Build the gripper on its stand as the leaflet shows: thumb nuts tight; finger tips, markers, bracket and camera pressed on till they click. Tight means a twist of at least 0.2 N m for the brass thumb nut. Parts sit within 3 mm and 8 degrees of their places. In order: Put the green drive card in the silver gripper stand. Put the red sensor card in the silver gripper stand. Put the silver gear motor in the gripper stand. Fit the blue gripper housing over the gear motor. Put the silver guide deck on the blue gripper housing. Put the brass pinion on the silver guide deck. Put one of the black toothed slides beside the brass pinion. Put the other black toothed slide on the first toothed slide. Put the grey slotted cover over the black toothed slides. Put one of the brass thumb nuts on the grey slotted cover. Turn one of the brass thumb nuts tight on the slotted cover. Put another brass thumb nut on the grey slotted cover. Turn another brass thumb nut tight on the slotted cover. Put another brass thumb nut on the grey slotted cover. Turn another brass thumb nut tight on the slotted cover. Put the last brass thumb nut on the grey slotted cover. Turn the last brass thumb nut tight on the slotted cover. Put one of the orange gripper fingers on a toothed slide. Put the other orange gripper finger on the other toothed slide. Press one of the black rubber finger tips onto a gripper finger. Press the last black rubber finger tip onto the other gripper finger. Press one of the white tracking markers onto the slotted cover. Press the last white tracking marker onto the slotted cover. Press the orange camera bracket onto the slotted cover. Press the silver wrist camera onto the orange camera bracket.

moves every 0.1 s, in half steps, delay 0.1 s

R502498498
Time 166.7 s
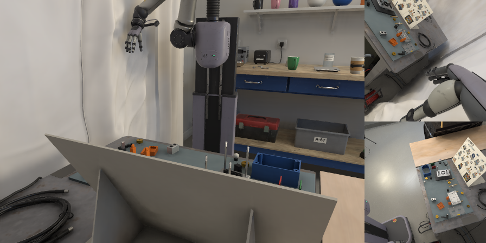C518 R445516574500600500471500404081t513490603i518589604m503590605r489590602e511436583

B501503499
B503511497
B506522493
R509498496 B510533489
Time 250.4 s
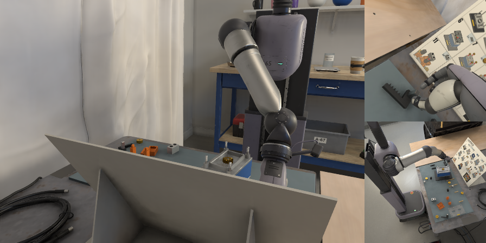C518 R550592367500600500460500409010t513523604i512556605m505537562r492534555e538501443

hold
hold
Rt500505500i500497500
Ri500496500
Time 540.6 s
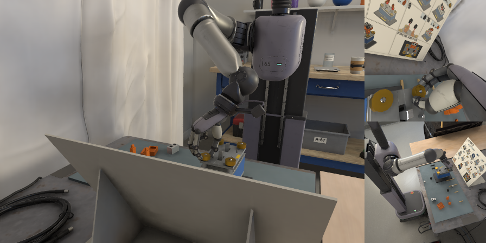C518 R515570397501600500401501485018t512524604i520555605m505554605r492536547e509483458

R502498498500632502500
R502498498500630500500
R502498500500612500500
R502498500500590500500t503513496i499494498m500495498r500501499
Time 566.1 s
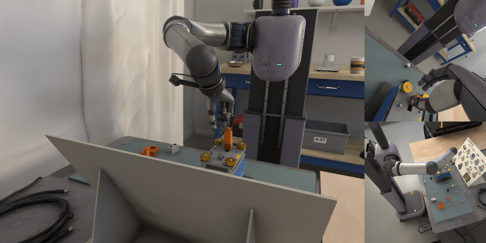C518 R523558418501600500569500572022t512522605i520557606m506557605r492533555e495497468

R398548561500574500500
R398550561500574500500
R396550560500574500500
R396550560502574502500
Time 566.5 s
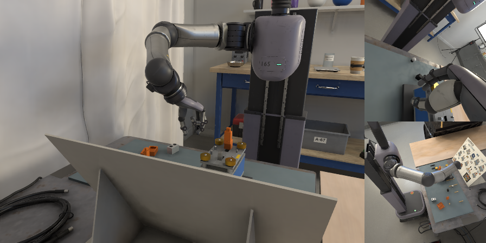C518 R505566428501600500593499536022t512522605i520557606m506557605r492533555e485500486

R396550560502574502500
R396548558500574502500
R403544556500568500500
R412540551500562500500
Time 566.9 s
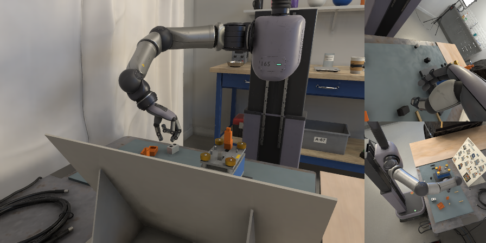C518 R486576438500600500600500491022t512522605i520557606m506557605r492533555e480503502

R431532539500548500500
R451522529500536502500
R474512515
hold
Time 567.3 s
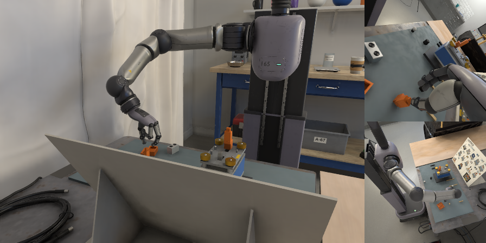C518 R473582446501600500592499460022t512522605i520557606m506557605r492533555e480505511

R498500502500502500500
hold
R502498498
hold
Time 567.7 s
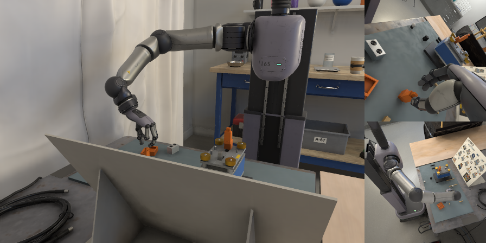C518 R471583447500600500590500456022t512522605i520557606m506557605r492533555e480505512

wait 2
R504498499
hold
R502498498
hold
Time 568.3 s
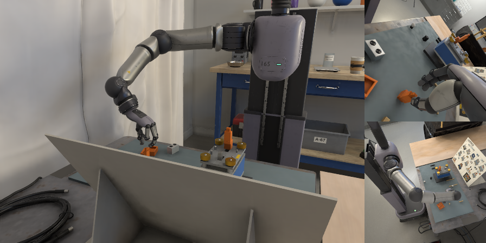C518 R471583446500600500590500457022t512522605i520557606m506557605r492533555e480505512

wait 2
R500516498
R500534498
R500546498
R500544500
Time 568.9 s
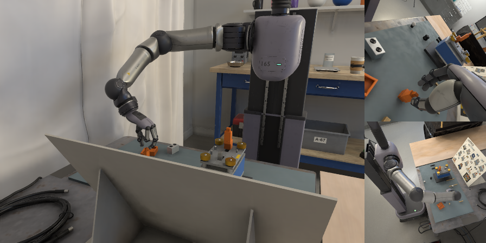C518 R471585446500600500590500457022t512522605i520557606m506557605r492533555e480506510

R500530500
hold
hold
Rt500506500i500493500m500495500
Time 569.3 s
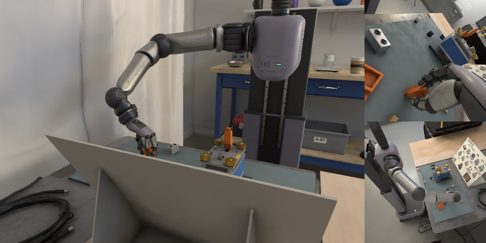C518 R471591446500600500590500457022t512522605i520557606m506557605r492533555e480509507

Rt500507500
R502498500i500492500m500494500
Rt500507499i500492499m500494499
Rt500505499i500492499m500494499
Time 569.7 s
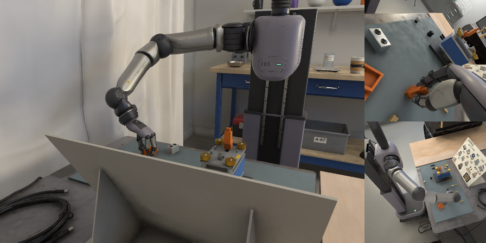C518 R471591446500600500590500457012t512527605i520551606m506552606r492533555e480509507

Rt500502499i500497499m500499500
Rt501507498i499496498m499499499
Rt502512496i498495497m499497498r500501498
Rt502515495i498493497m499495497r500500497
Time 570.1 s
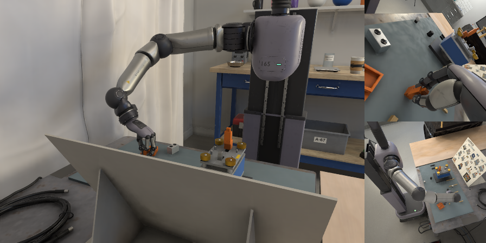C518 R471591446500600500590500457009t512527605i521548606m506550606r492533555e480509507

hold
Rt502513496m500495498r500500498
Rr500500498
Rr500500498
hold
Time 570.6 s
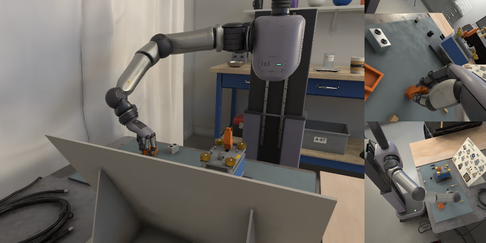C518 R471591446500600500590500457008t512529605i520548606m505550605r492534551e480509507

Rr500500498
hold
hold
R502498502r500501498
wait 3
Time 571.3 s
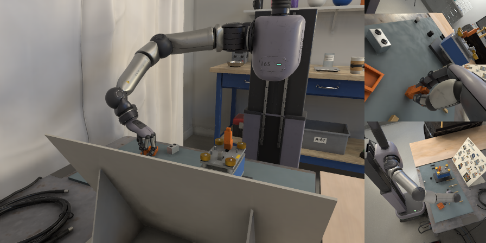C518 R471591446500600500590500456008t512529605i520548606m506550605r492535548e480509508

R502480500r500501499
R504462499500492500500
R515448489500466500500
R529448477500434502500
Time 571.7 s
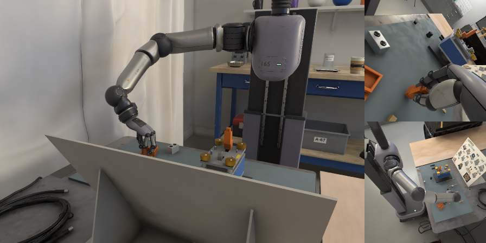C518 R471589446500600500590500457008t512529605i520548606m506550605r492535547e480508509

R542456466500406500500
R547464461502392500500
R549468459502384500500
R551468459502382500500
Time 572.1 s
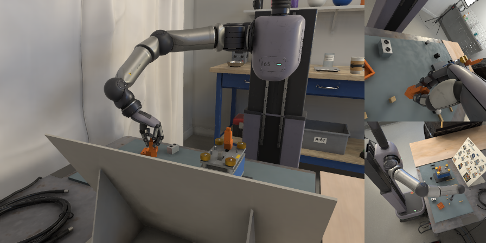C518 R477581441500600499600500505008t512529605i520548606m506550605r492536547e481506497

R551468461502382500500
R551468461500382500500
R551470461500382500500e537484430
R551470459500380500500e535480438
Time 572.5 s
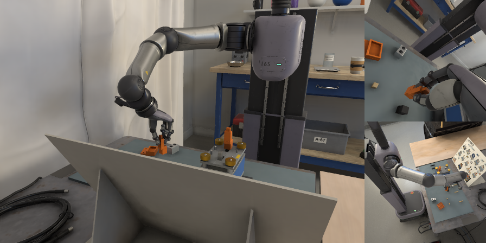C518 R485576434500600500572500570008t512529605i520548606m506550605r492536547e487503481

R551470459500380500500e534480444
R551468459500382500500e535466450
R553468460500382500500e536452456
R551468461502382502500
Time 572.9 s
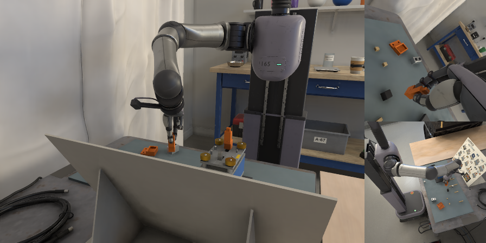C518 R494571427500600500506500600008t512529605i520548606m506550605r492536547e493499471

R551468461502382502500
R551470461500382500500
R551470461500382500500
R551470461500382500500
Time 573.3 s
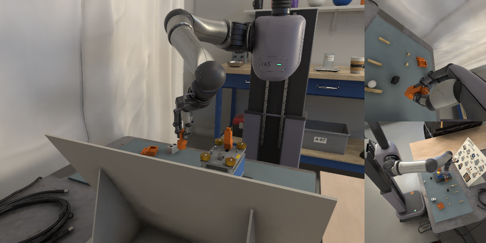C518 R502566420500600500439500579008t512529605i520548606m506550605r492536547e498491466

R553470462500382500500
R553468460500382500500
R551468461500382500500
R551468461500382500500
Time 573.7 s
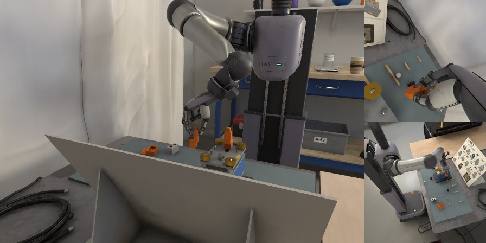C518 R511561413500600500402500518008t512529605i520548606m506550605r492536547e500483466

R551470461500382500500e481476533
R551472461500382500500e476484538
R548476463500386500500
R544484466500396500500
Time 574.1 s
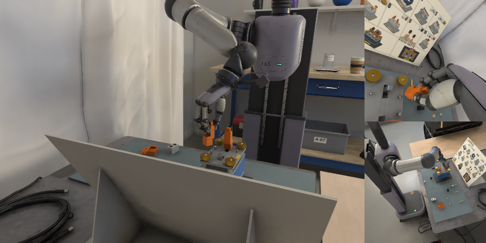C518 R520556406500600500414500449008t512529605i520548606m506550605r492536547e498478471

R531500476500428500500
R519516488500460500500
R507518495500484498500
hold
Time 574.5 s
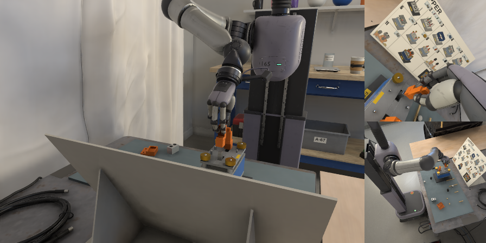C518 R525555401499600500449500414008t512529605i520548606m506550605r492536547e495478474

hold
hold
hold
R504504501498506502500
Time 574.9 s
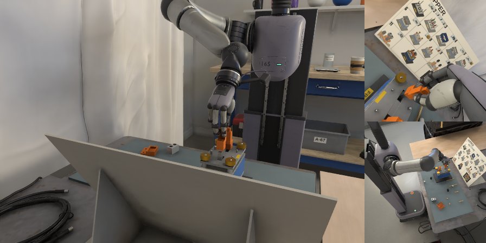C518 R525556401500600500451500413008t512529605i520548606m506550605r492536547e495478475

R504510499495510503500
R504518501
R502522500498506502500
R502524500
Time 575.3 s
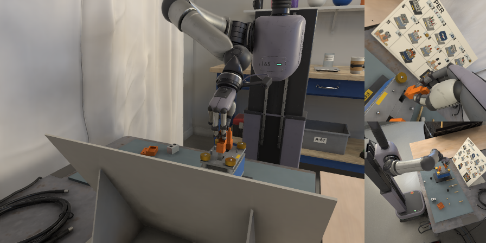C518 R526558401499600498447498415008t512529605i520548606m506550605r492536547e495479473

R502522500
R502514500
R502506500
hold
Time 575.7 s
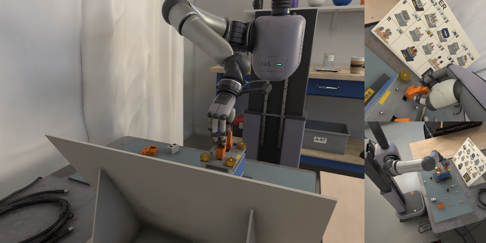C518 R526562401499600498446498416008t512529605i520548606m506550605r492536547e496481472

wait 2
R500498498
R501498496
R499498494
R499498494498498498500
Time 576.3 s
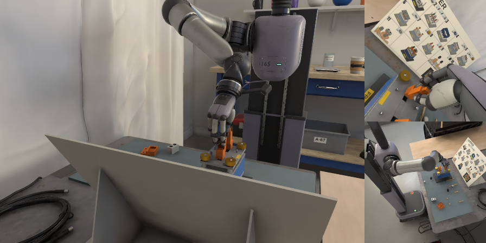C518 R525562400499600498446498416008t512529605i520548606m506550605r492536547e496481472

hold
R500498498
R502498500500500500500
hold
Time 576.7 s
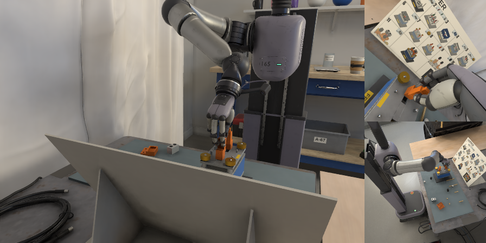C518 R525562399500600498447498415008t512529605i520548606m506550605r492536547e496482472

hold
Rt501506498i499496499m500497499
Rt501500500i500499500m500499500
Rt500498500i500502500m500502500
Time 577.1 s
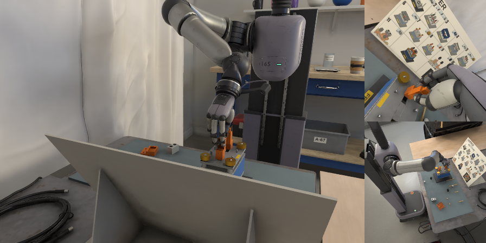C518 R525562399500600498447498415008t512529605i521548606m506550605r492536547e496481472

Rt500498500i500503500m500503500
Rt500497500i500504500m500504500
Rt500495500i500507500m500506500r500499502
Rt500496500m500504500r500499504
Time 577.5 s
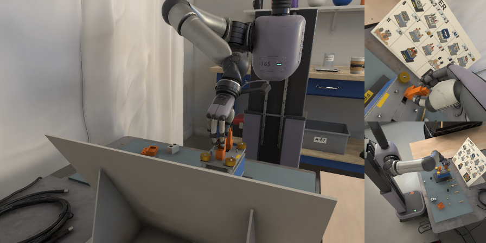C518 R525562399500600498447498415015t512526605i521552606m506553605r492536547e496481472

Ri499504500r500498507
Rr500499506
Rr500499505
R502490500
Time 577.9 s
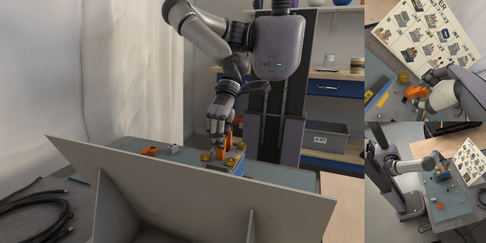C518 R525562399500600498447498415022t512522605i520557606m506556605r492534553e496481472

R502472500
R502458500i500499500e498484512
R502454500e497482514
R502464500e498486510
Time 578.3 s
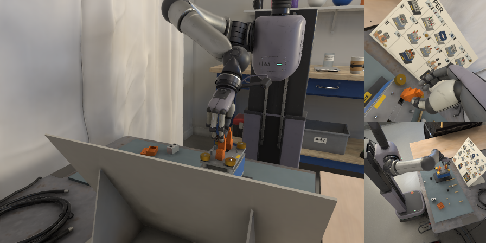C518 R525557399500600498447498415022t512522605i520556606m506556605r492533555e495480473

R502478500e498490508
Re499496504
R502496500
hold
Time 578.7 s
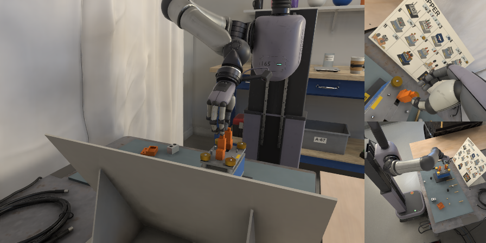C518 R525554399500600498447498415021t512522605i520556606m506556605r492533555e495478474

hold
R504482501t500497500i500504500m500503500
R507468507500502500500
R516462524500510500500
R528470544502518500500
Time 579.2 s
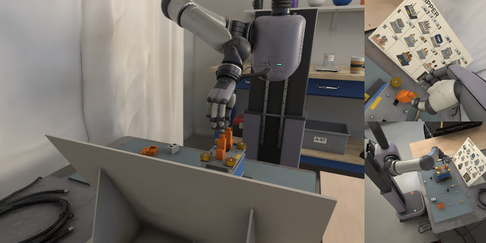C518 R525552400500600498446498416025t512520605i520558606m506558605r492533555e495476475

R542496572502528500500
R554522593502534500500e513496484
R560542604502540500500e519508469
R562552607502540500500e523518456
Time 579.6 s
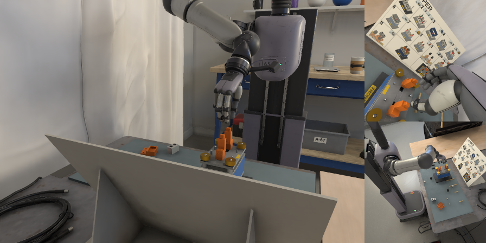C518 R531550411500600498435499424028t512519605i520560606m506559605r492533555e497473476

R557570600502538500500e530534443
R550586586502532500500
R536606563502524500500
R525620540502516500500
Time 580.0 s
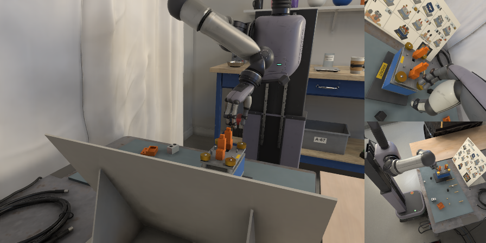C518 R541561428499600499419499441028t512519605i520560606m506559605r492533555e501478467

R512622521
R506614509e521584466
R501590504
R502564502
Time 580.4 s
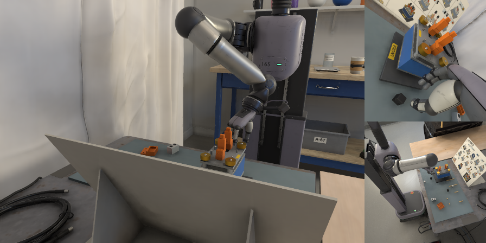C518 R544582433499600500415499447028t512519605i520560606m506559605r492533555e507493457

R502536502
hold
hold
hold
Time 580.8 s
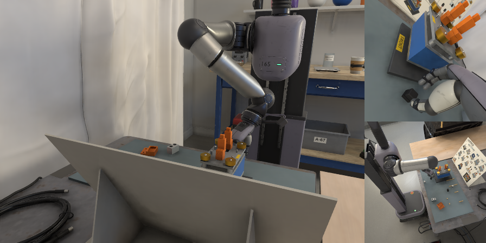C518 R544591433499600500415499447028t512519605i520560606m506559605r492533555e508499455

hold
R500512500500500498500
R500526500
R500534500
R500532500
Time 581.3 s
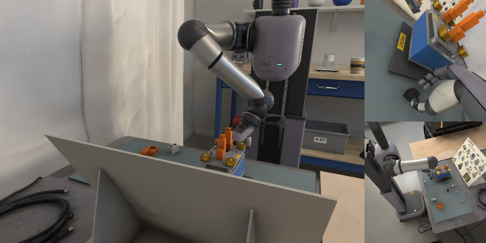C518 R544593433500600500415500447028t512519605i520560606m506559605r492533555e508500455

R502522500
hold
hold
Rt501506500i500494500m500496500
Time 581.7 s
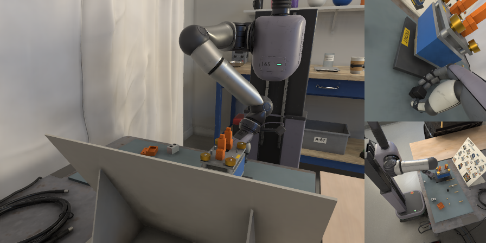C518 R544597433500600500415500447028t512519605i520560606m506559605r492533555e509504455

Rt501507500i500493500m500495500
Ri500493500m500495500
Rt500506500i500493499m500495500
Rt500505500i500493500m500495500
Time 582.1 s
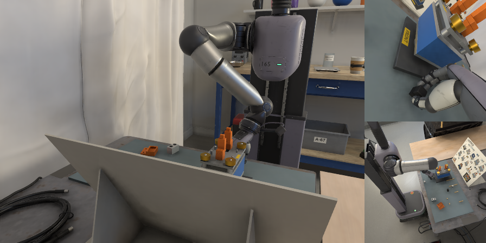C518 R544597433500600500415500447017t513525605i520554606m506555605r492533555e509504455

Rt500500499i500498500m500495500
Rt500504499i500497499m499498499
Rt501511497i499495498m499496498r500501499
Rt502519494i499492497m499495497r500500497
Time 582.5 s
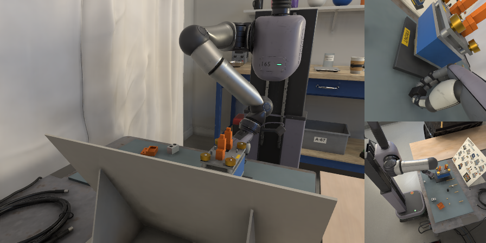C518 R544597433500600500415500447014t513525605i520551606m506551606r492533555e509504455

Rt502520493i498491497m500493497
Ri498490496m500492496r500500498
Rr500500498
Rr500500498
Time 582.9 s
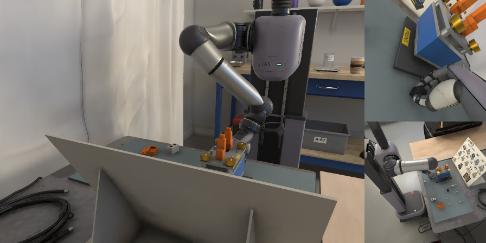C518 R544597433500600500415500447011t512528604i520550606m506552605r492534552e509504455

Rm499492497r500500498
hold
Rr500500498
R502496500
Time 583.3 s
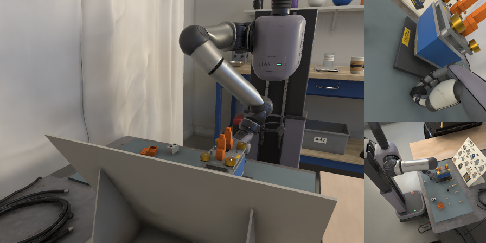C518 R544597433500600500415500447011t512528604i520550606m505552605r492534550e509504455

R502480500
R500458500r500501498
R500428498
R499404496500498500500e475434523
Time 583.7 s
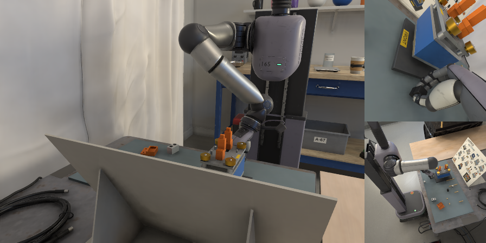C518 R544595433500600500415500447011t512528604i520550606m505551605r492534549e509501455

R494384489500492500500
R486376477500484500500r500501499
R477378461500474500500
R470384447500466500500
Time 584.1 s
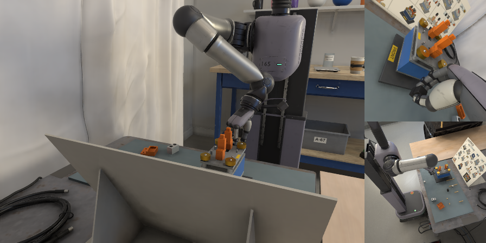C518 R543576431500600500418500443011t512528604i520550606m505551605r492535547e504487460

R462392435500458500500
R458400428500454500500e461446582
R458416428500454500500
R464438437500460502500
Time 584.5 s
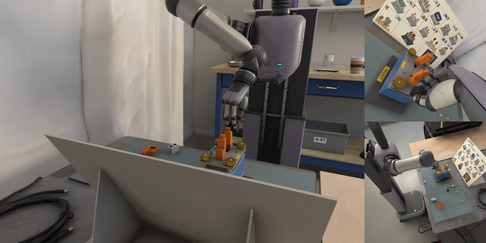C518 R537557421501600500433501426011t512528604i520550606m505551605r492536547e498473474

R476472458498472502500
R488502477500484500500
R498512491500494500500
R500508498
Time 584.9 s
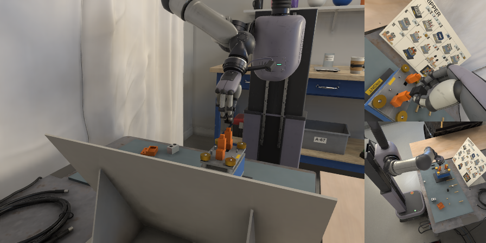C518 R531550412500600500448500414011t512528604i520550606m505551605r492536547e495472480

R502502500
hold
hold
R504504501501502506500
R506508499502504511500
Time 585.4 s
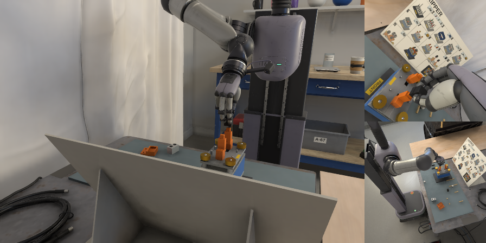C518 R531551412500600500449500414011t512528604i520550606m505552605r492536547e495472480

R506512499502504511500
R504512499
R502508500
hold
